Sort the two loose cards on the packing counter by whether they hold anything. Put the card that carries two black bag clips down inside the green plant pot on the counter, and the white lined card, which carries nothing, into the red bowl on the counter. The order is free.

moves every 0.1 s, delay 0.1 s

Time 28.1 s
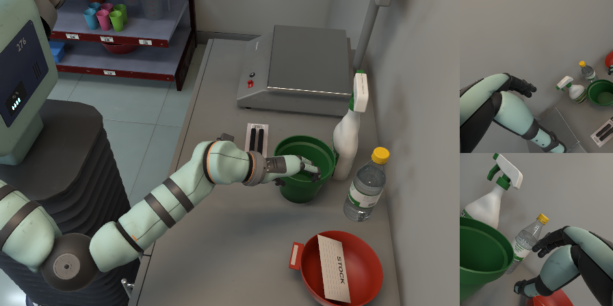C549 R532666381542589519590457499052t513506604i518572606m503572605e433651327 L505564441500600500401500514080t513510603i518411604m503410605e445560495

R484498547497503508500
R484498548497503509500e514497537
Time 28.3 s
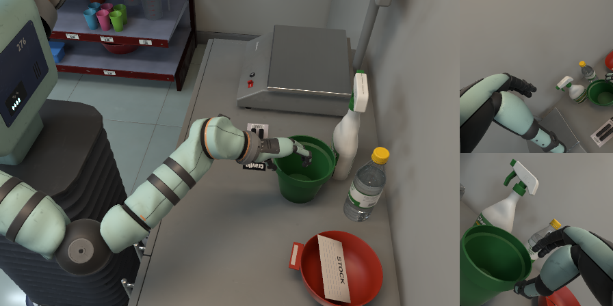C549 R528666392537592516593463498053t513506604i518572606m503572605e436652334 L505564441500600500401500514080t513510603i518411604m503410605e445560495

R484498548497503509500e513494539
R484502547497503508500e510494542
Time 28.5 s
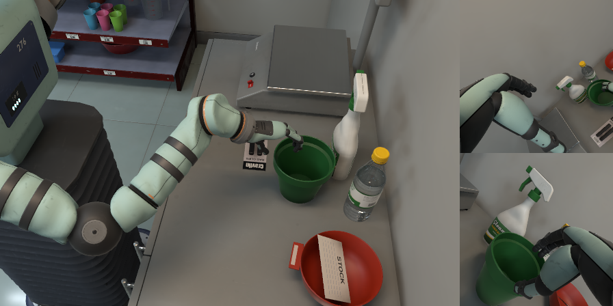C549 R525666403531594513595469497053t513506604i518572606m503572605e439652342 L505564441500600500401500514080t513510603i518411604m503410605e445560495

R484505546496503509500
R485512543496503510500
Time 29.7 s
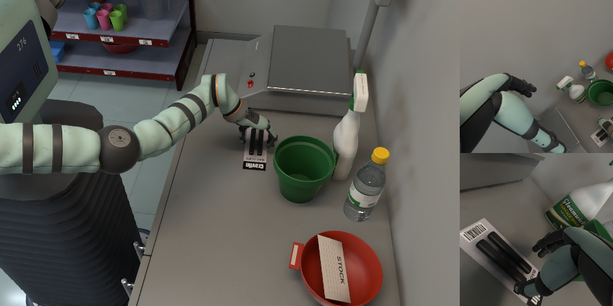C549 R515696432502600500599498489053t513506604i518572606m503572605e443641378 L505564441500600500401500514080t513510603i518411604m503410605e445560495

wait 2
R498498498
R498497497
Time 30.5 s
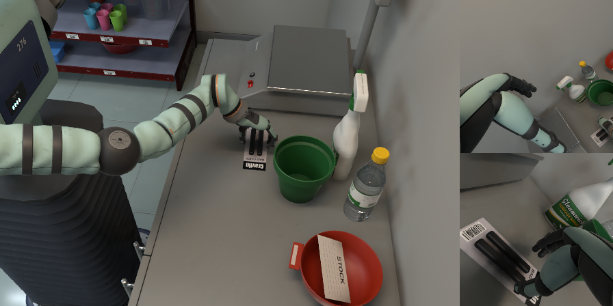C549 R515696432502600500599498489053t513506604i518572606m503572605e444641377 L505564441500600500401500514080t513510603i518411604m503410605e445560495

R500506499
R499508499e500496506
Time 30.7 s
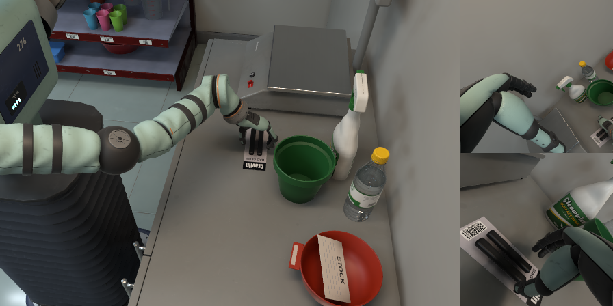C549 R516697432501600500599499489053t513506604i518572606m503572605e444641377 L505564441500600500401500514080t513510603i518411604m503410605e445560495

R499510499e501494505
R499508498500500500500e500496506
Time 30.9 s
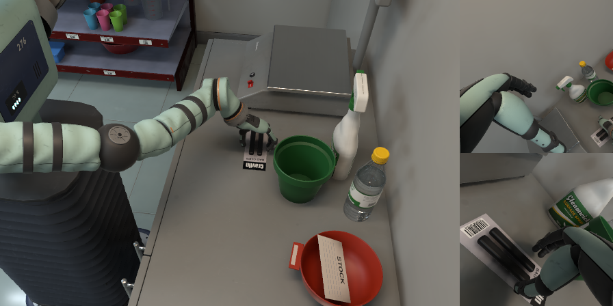C549 R516699432501600500599499489053t513506604i518572606m503572605e443641378 L505564441500600500401500514080t513510603i518411604m503410605e445560495

R498505498e499499505
R498501499e500498503
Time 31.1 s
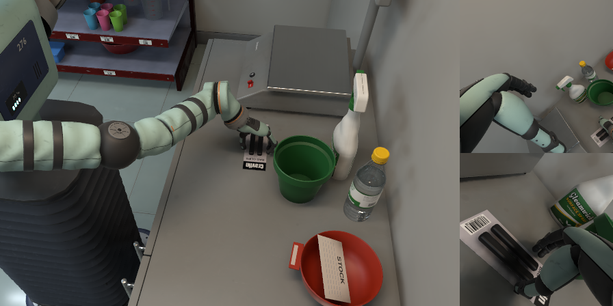C549 R516701432501600500599499489053t513506604i518572606m503572605e444640379 L505564441500600500401500514080t513510603i518411604m503410605e445560495

Re501498503
hold
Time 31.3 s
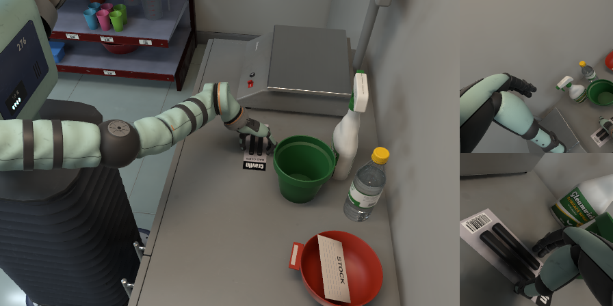C549 R516702432501600500599499489053t513506604i518572606m503572605e443640380 L505564441500600500401500514080t513510603i518411604m503410605e445560495

hold
R498499499t500504500i500498500m500497500
Rt500509500i500493500m500491500
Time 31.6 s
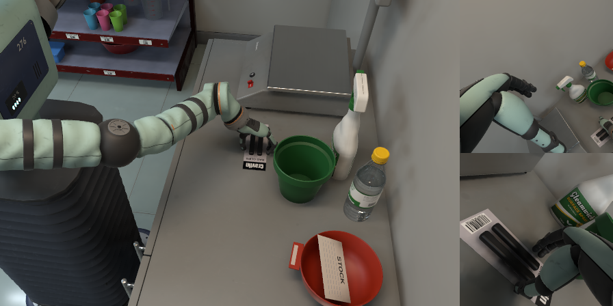C549 R516702432501600500599499489053t513506604i518572606m503572605e444639380 L505564441500600500401500514080t513510603i518411604m503410605e445560495

Rt500513500i500489500m500488500
Rt500512500i500488500m500488500
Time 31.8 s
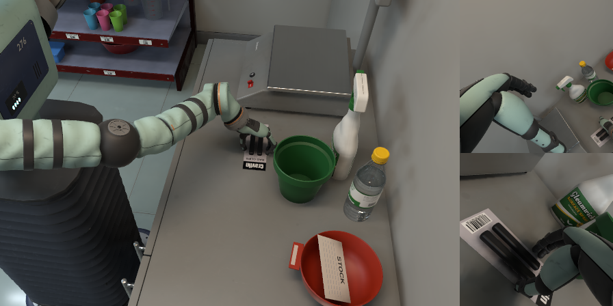C549 R516702432501600500599499489046t513510604i518569606m503568606e444639380 L505564441500600500401500514080t513510603i518411604m503410605e445560495

Rt500510500i500487500m500487500
Rt500501500i500496500m501498499
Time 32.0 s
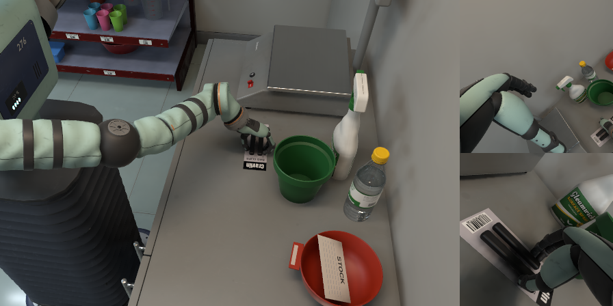C549 R516702432501600500599499489033t513516605i518562606m503562606e444639380 L505564441500600500401500514080t513510603i518411604m503410605e445560495

Rt501508498i500496498m501498498
Rt501516496i500494497m501498497
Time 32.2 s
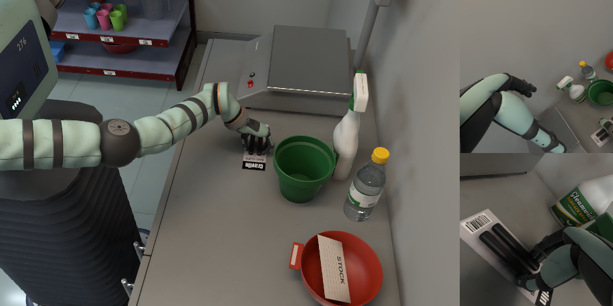C549 R516702432501600500599499489032t513514605i518559606m503559607e444639380 L505564441500600500401500514080t513510603i518411604m503410605e445560495

Rt501518495i500492497m500496498
Rt501518496i500490498m500493498
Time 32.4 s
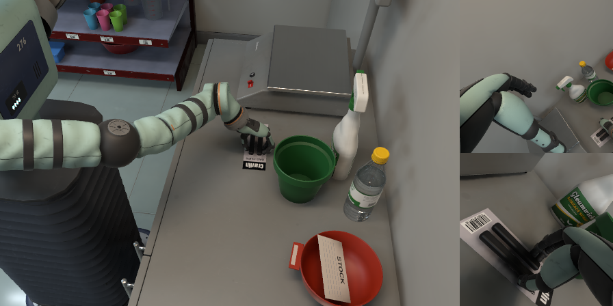C549 R516702432501600500599499489032t513516604i518560605m504561605e444639380 L505564441500600500401500514080t513510603i518411604m503410605e445560495

Rt501516497i499489498
hold
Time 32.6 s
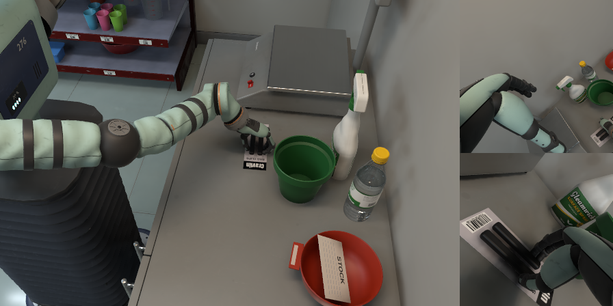C549 R516702432501600500599499489031t513517604i518561605m504561605e444639380 L505564441500600500401500514080t513510603i518411604m503410605e445560495

hold
R498485499498499499500e505489498
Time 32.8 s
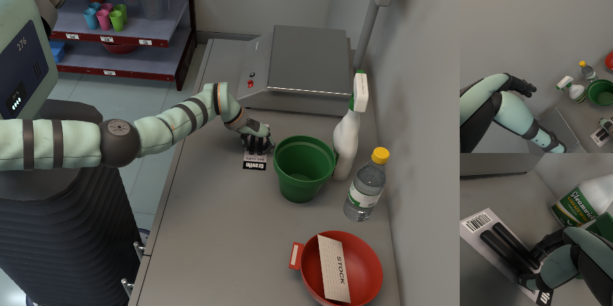C549 R516702432501600500599499489031t513517604i517560605m504560605e444639380 L505564441500600500401500514080t513510603i518411604m503410605e445560495

R498472500496497498500e510476495
R497462501492494497500e510470497
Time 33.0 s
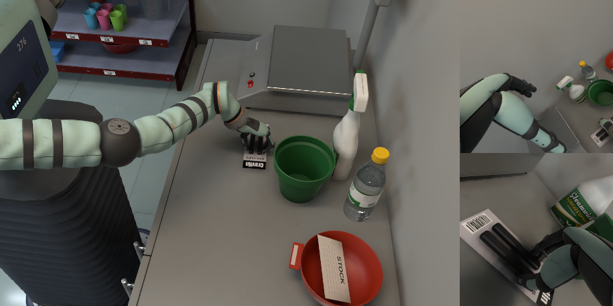C549 R516700432501600499599498489031t513517604i517560605m503560605e445637379 L505564441500600500401500514080t513510603i518411604m503410605e445560495

R496456503488491497500e507471499
R495457504486490496500e504475502
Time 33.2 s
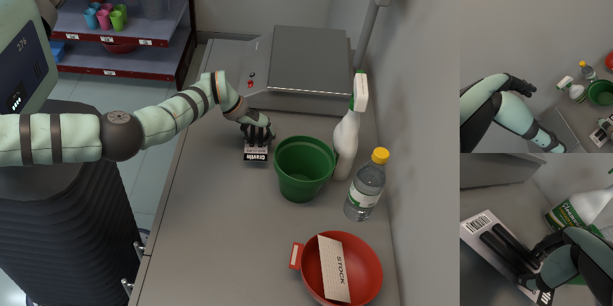C549 R516692432504600493600496494031t513517605i517560605m503560605e447630378 L505564441500600500401500514080t513510603i518411604m503410605e445560495

R494461504486490495500
R494462504486490495500
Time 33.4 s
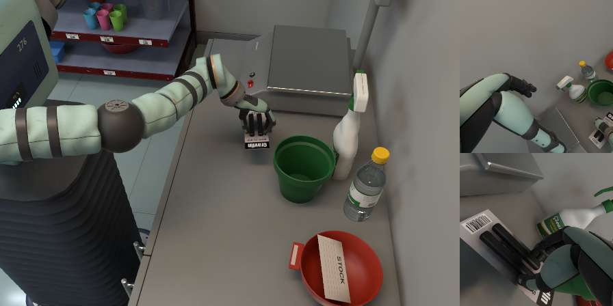C549 R515683433508598483600492502031t513517605i517560605m503560605e448625378 L505564441500600500401500514080t513510603i518411604m503410605e445560495

R494463505486490496500
R495464504486489496500
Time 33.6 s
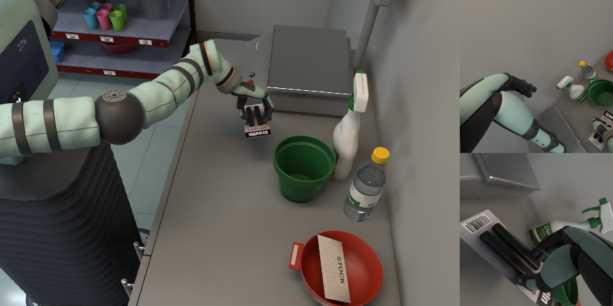C549 R514674434514595473599489511031t513517605i517560605m503560605e449620378 L505564441500600500401500514080t513510603i518411604m503410605e445560495

R495465503486489496500
R497466501486490495500
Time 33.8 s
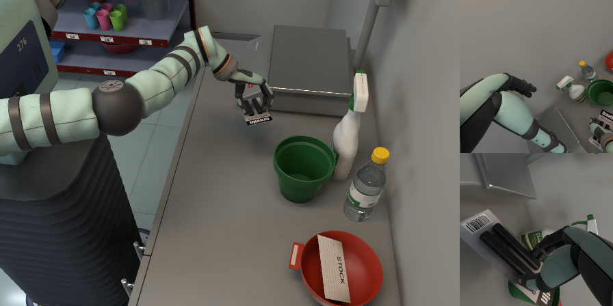C549 R513666435519591464597488521031t513517605i517560605m503560605e449616379 L505564441500600500401500514080t513510603i518411604m503410605e445560495

R499467498486490495500
R502470493486490495500e500481497
